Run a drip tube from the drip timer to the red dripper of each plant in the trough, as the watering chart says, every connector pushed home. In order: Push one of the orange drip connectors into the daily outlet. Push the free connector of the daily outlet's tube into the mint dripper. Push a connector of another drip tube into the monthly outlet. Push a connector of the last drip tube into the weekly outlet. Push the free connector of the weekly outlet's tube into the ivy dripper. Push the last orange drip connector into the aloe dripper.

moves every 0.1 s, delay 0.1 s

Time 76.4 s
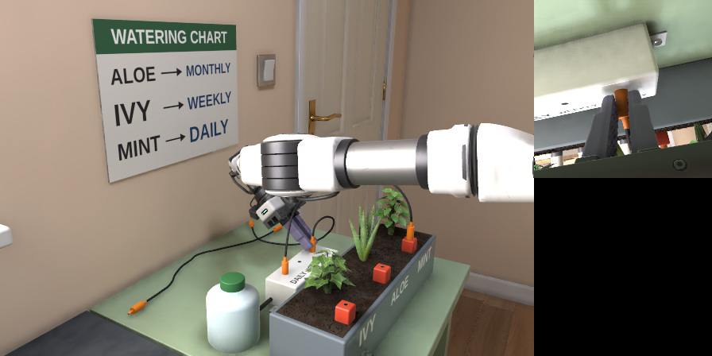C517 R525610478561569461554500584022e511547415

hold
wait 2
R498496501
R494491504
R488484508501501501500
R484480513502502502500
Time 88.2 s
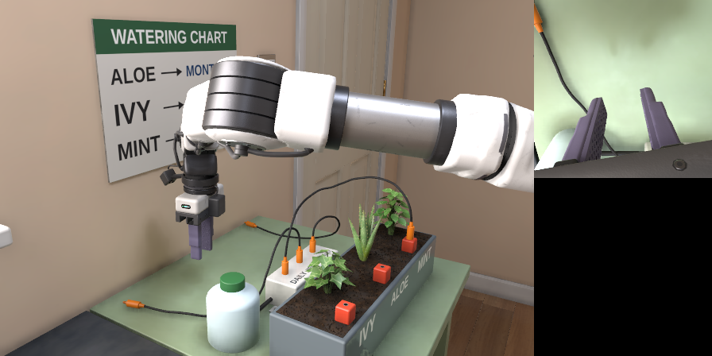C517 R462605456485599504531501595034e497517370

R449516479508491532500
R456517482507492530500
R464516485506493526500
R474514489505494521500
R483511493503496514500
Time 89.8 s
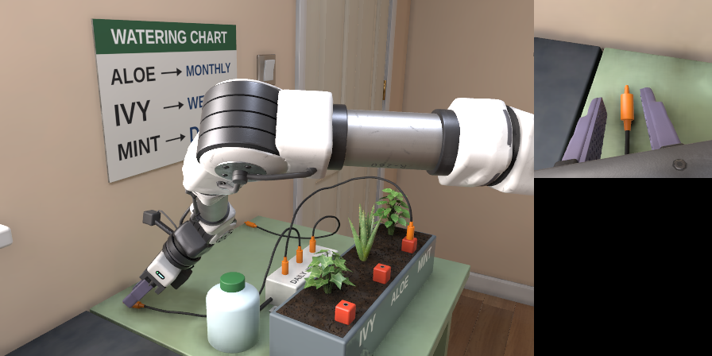C517 R436622445430571510514501599034e495527368

R500506500
R500504500
R500503500
hold
hold
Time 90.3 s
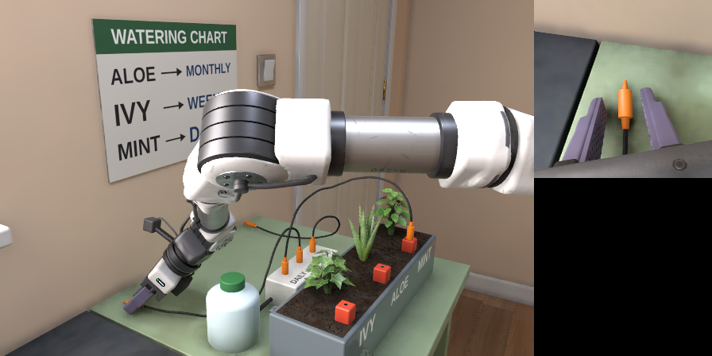C517 R436624445430571510514501599034e495528369

R500500500500500500466
hold
hold
hold
hold
hold
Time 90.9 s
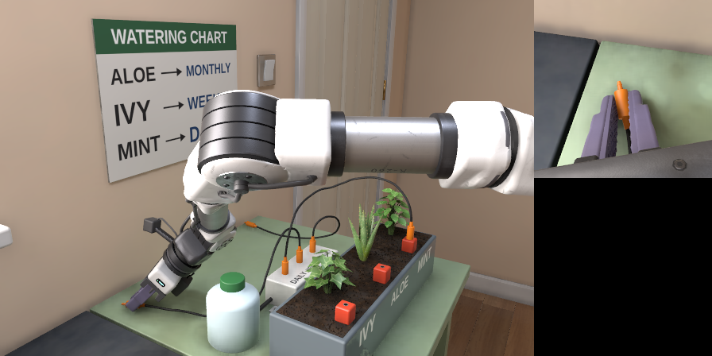C517 R436624445430571510514501599012e495528369

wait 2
R501496500500500499500
R503490499
R508479496500498496500
R514469492499495493500e503470492
R523462486499492488500e505462489
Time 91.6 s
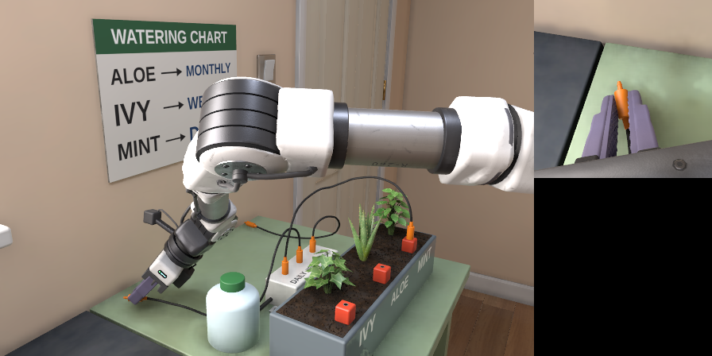C517 R439616443433574508511500599012e496521366

R532459482499490484500
R540460477499488480500
R546464476500487478500e509476471
R549468475501487477500e508488465
R551471473502486477500e509491464
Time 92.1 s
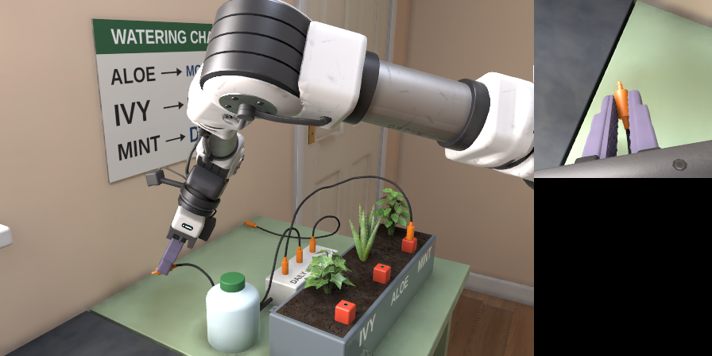C517 R459597432461592497491499600012e500506353

R553472473503486477500e511490464
R555474473504486476500
R556477473505486476500
R557479473507485476500
R558481474508485476500
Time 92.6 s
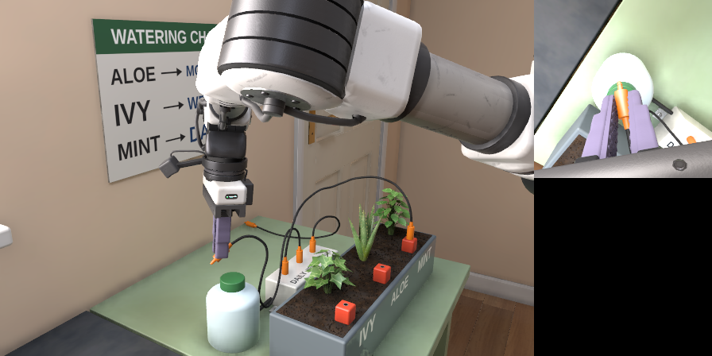C517 R487584419500600501466499594012e507503333

R558483474510484476500
R558486475512484476500
R557490475513484476500
R555498477515483477500e539537441
R551505479516483478500
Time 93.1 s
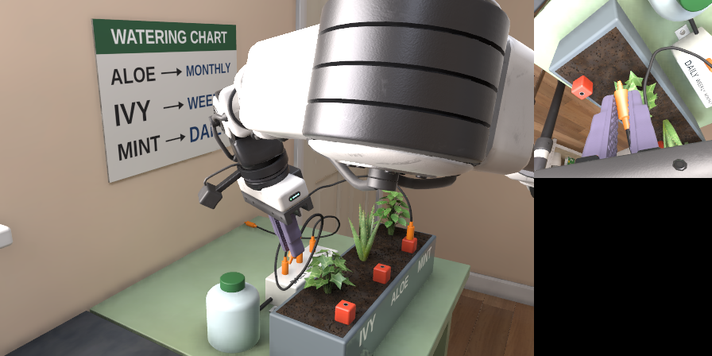C517 R516579406535590527440499580012e523512305

R542511484515486481500
R531515489513489485500
R518515494509492490500
R509511497505495494500
R503506499
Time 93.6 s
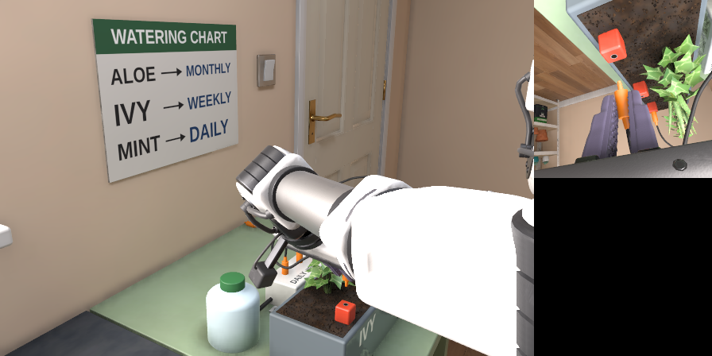C517 R530585401547572551426500568012e540529289

hold
hold
R500500500
R500501500
R499506500502500500500
R498511500503500500500
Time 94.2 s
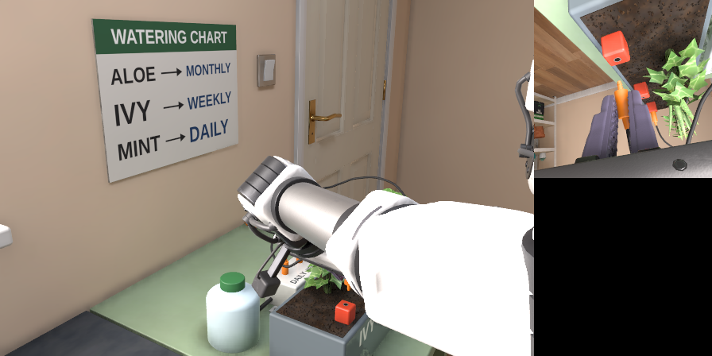C517 R530586401547572552426500568012e540530289

R498513500
R499511500
R500510500
R500508500
R500509500
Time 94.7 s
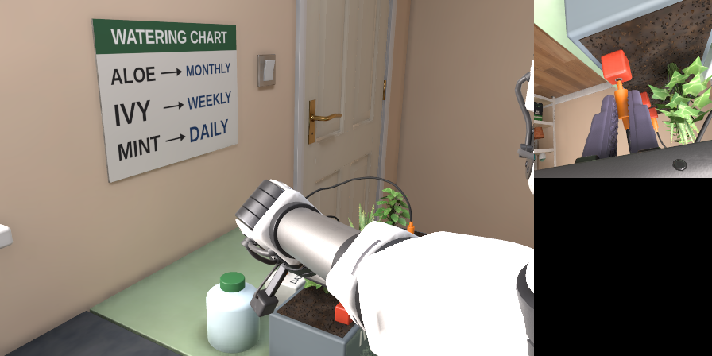C517 R530592401547571553426498567012e540534289

R500511501
R500512501499500501500
R500513501
hold
hold
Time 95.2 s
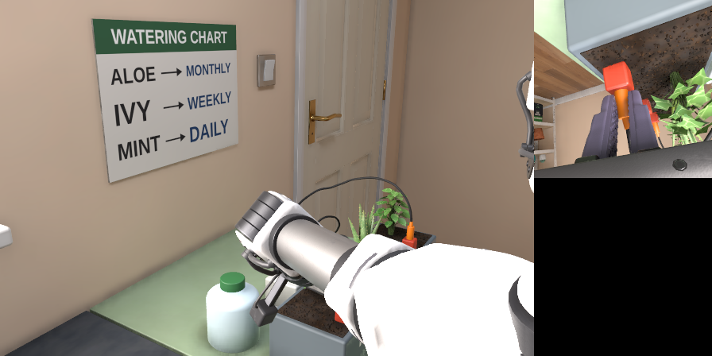C517 R530595401547570554426498567012e540535289

R500505501e499503501
R500502501499500501500e500502500
R500500501
R500500501500500500500
hold
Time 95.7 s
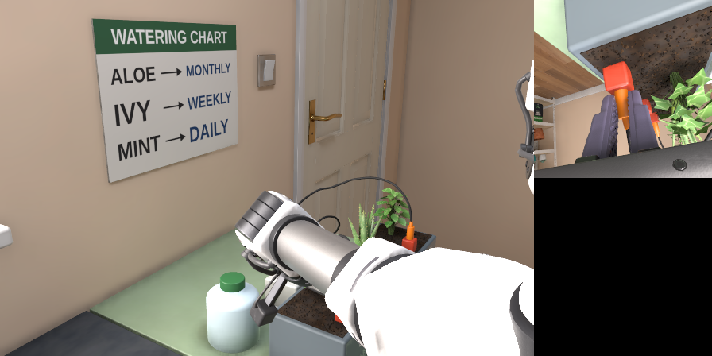C517 R530595401547571553426498568012e540536289

hold
R500499501500500500516
hold
hold
hold
hold
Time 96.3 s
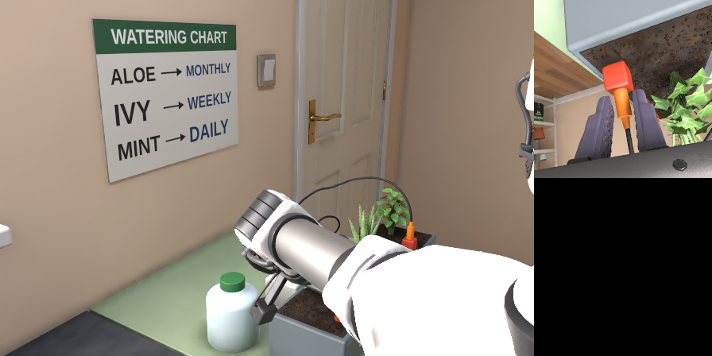C517 R530594401547571553426499568028e540536289

hold
R500500499
R498497497
R496492495
R492483492
R489474491500501501500
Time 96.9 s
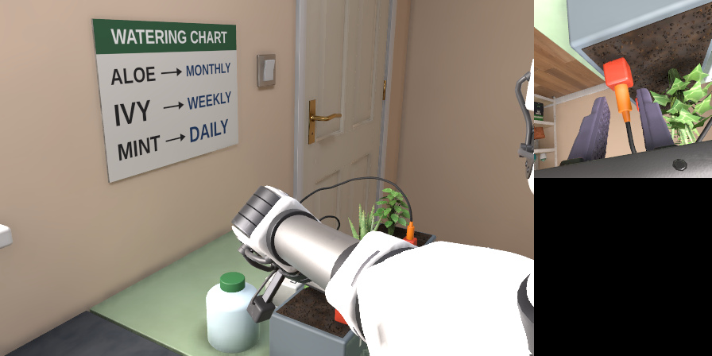C517 R528591399547571553426498568028e541534288

R487466495498503502500
R487461503496506504500
R487463518493509507500
R487469532491513510500e453466539
R486480545490516512500
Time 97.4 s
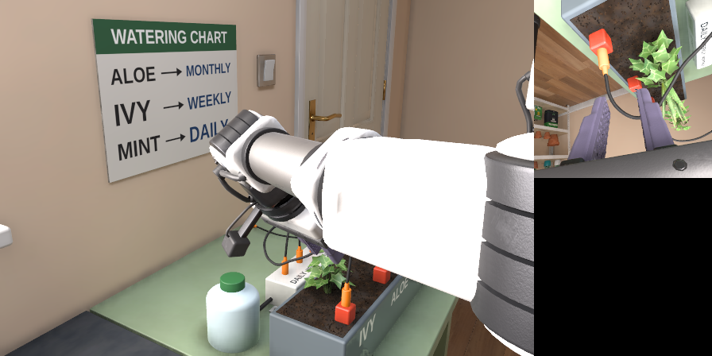C517 R521573404545580540436498577028e530519297

R485490551490517513500
R485498555491517515500
R486503557492517516500
R485508558493516516500
R485511558494516515500
